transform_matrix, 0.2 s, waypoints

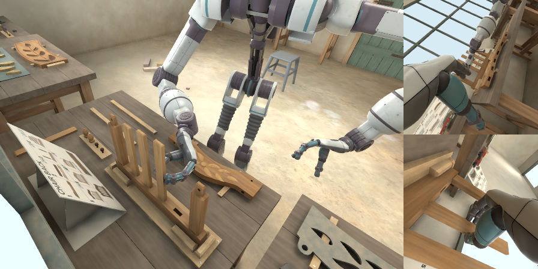R 727 -16 905, 98 -22 0, 22 98 2, 30, tips 20 31 153, 33 82 154, 9 82 154. L 299 411 807, 73 -24 -64, -26 78 -58, 119, tips 21 14 152, 33 -129 154, 9 -130 154. Base. Camera 1083 277 1465, -69 -33 -65, -49 87 7
right matrix: -0.001 0.218 0.976 0.727 0.018 0.976 -0.218 -0.016 -1.000 0.018 -0.005 0.905; gripper: 0.030; thumb: 0.020 0.031 0.153; index: 0.033 0.082 0.154; middle: 0.009 0.082 0.154
left matrix: -0.635 -0.256 0.729 0.299 -0.584 0.777 -0.236 0.411 -0.506 -0.575 -0.642 0.807; gripper: 0.119; thumb: 0.021 0.014 0.152; index: 0.033 -0.129 0.154; middle: 0.009 -0.130 0.154
base: 0.000 0.000 0.000

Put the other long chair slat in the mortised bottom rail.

right matrix: 0.001 0.218 0.976 0.727 0.017 0.976 -0.218 -0.017 -1.000 0.017 -0.003 0.894; gripper: 0.016; thumb: 0.023 0.054 0.146; index: 0.033 0.071 0.151; middle: 0.008 0.071 0.150
left matrix: -0.635 -0.255 0.729 0.299 -0.584 0.777 -0.236 0.411 -0.506 -0.576 -0.642 0.807; thumb: 0.021 0.013 0.152; index: 0.032 -0.130 0.154; middle: 0.008 -0.130 0.154
